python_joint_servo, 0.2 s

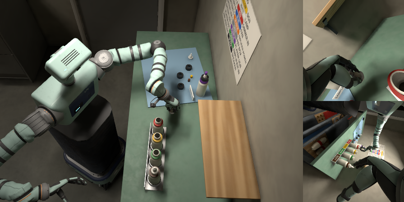R joints -30 78 53 122 146 -59 -94, 406 -377 247, 84 9 -53, -10 99 0, 81, tips 13 -10 103, 18 89 104, 3 90 105. L joints 84 70 -60 118 99 -117 128, 524 227 183, 0 1 -100, -91 -41 0, 13, tips 14 -27 104, 20 -52 105, 5 -52 105. Torso joints 204. Base. Camera 792 -420 1306, -29 47 -83, 85 53 0
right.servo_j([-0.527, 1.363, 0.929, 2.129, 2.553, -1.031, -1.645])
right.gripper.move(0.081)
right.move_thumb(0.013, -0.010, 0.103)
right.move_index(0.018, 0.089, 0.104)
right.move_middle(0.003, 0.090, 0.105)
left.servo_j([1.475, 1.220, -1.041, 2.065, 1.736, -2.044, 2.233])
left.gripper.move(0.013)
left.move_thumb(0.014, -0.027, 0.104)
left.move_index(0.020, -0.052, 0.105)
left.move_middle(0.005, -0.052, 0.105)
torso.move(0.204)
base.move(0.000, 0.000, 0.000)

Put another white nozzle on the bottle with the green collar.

right.servo_j([-0.526, 1.362, 0.929, 2.129, 2.555, -1.032, -1.646])
left.servo_j([1.541, 1.103, -1.033, 1.986, 1.747, -2.044, 2.152])
left.gripper.move(0.000)
left.move_thumb(0.014, -0.040, 0.100)
left.move_index(0.019, -0.046, 0.103)
left.move_middle(0.005, -0.045, 0.102)
